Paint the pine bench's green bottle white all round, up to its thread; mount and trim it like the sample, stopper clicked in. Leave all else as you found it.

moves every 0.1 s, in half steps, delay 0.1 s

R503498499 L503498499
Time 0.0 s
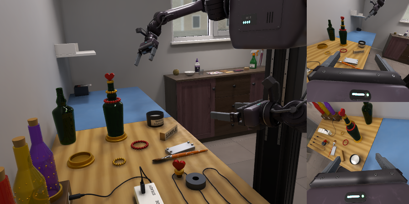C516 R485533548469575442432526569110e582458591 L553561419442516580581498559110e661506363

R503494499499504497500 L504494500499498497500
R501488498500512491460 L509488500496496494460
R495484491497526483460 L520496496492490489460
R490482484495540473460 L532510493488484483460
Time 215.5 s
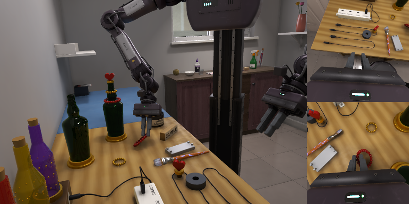C516 R487595459489585449402500522010e455482531 L574571396439577480469500595020e675471422

R477406474504496502500
R472408471505494504500e488446521
R464410469503494508500
R459412469503496512500
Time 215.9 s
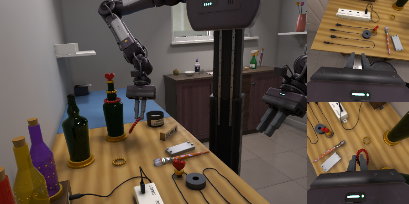C516 R482575453489586450402497518011e451470538 L574571396439577480469500595020e675471422

R453414469504498515500
R446416470504498520500
R440420472504500524500
R437422470504500529500
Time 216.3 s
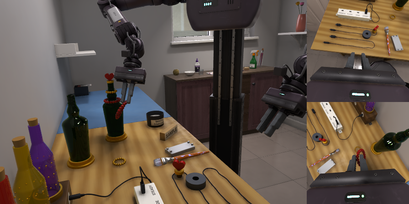C516 R470556446478585452403484516011e451462541 L574571396439577480469500595020e675471422

R431426469505502531500
R423430470506504534500
R417436474506504534500
R412444476504506533500e497486465
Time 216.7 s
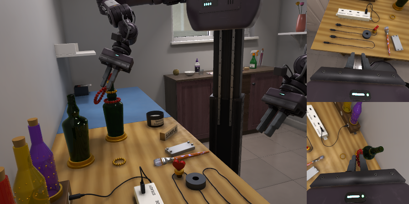C516 R454540439458579456409461516011e449460536 L574571396439577480469500595020e675471422

R410458479504506533500
R415474484504504529500
R440498491501504521500
R469514496501502512500
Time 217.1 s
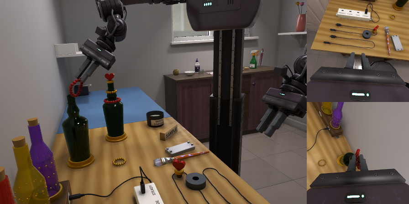C516 R435533435440570461421442518011e449458531 L574571396439577480469500595020e675471422

R488512501
R499504502499500502500
hold
hold
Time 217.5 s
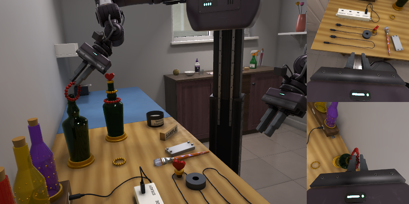C516 R432535435437567461423439518011e449459530 L574571396439577480469500595020e675471422

hold
hold
hold
R498498504498502495500
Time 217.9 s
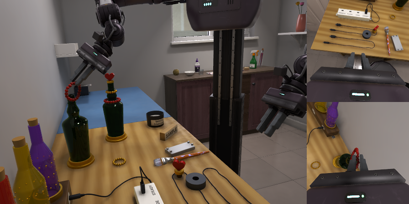C516 R432535434437567461423439518011e449459530 L574571396439577480469500595020e675471422

R496500505496502489500
R491500505495504482500
R486500507492506474500
R484500506490506469500
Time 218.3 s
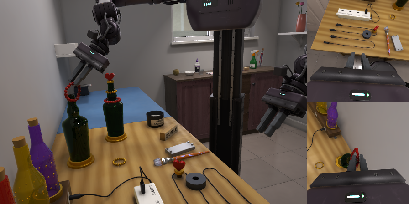C516 R431535435443572460418448522011e449458532 L574571396439577480469500595020e675471422

R483502507491506467500
R485502508489508468500
R485502508489510468500
R485504508489510468500
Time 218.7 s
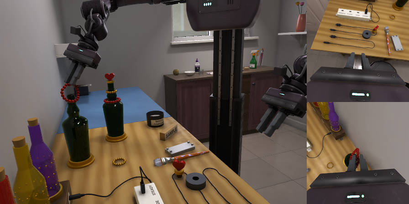C516 R427536436460581457409471530011e450457538 L574571396439577480469500595020e675471422

R485504508489508468500
R485506508488510470500
R487506509488510470500
R487510509488512470500
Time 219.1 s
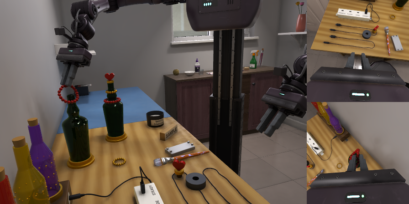C516 R423538437477585452408497539011e450457542 L574571396439577480469500595020e675471422

R489512510487512472500
R490512511484512473500
R490514511484514473500
R492518512484516473500
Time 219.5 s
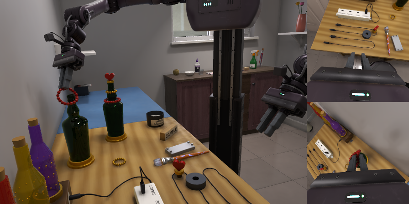C516 R420541439491583444414521546011e451457545 L574571396439577480469500595020e675471422

R495524511485518475500
R497530512486518478500
R499532511487518481500
R502536510489518486500
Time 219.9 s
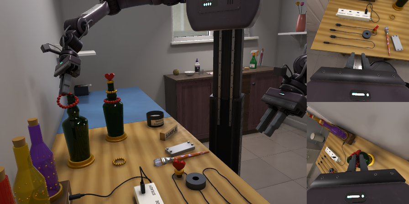C516 R419547442498577436427542554011e452459547 L574571396439577480469500595020e675471422

R503536508491518491500
R503532504494514495500
R503526504497510496500
R504514502
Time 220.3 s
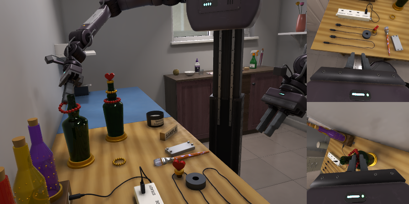C516 R419555443495574432436550559011e452461547 L574571396439577480469500595020e675471422

hold
hold
hold
hold
